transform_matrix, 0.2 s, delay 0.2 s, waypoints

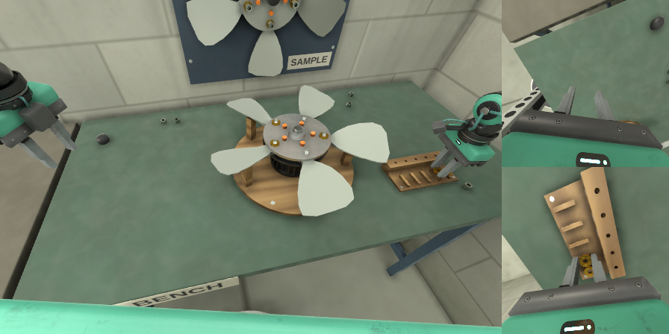R 573 -515 28, 0 1 -100, 100 10 0, 23. L 423 393 205, 0 0 -100, 97 -25 0, 40. Base. Head 3 50. Camera 131 3 533, 64 3 -77, 5 -100 0
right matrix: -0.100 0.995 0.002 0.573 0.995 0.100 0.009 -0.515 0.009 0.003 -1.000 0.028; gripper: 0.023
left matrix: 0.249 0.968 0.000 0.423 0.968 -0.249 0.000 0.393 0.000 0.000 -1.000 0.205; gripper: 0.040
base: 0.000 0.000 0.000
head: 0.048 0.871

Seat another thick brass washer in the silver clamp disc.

right matrix: -0.100 0.995 0.001 0.587 0.995 0.100 0.009 -0.460 0.009 0.002 -1.000 0.094; gripper: 0.000
left matrix: 0.249 0.968 0.000 0.423 0.968 -0.249 -0.004 0.393 -0.004 0.001 -1.000 0.206
base: 0.000 0.001 0.000
head: 0.045 0.872
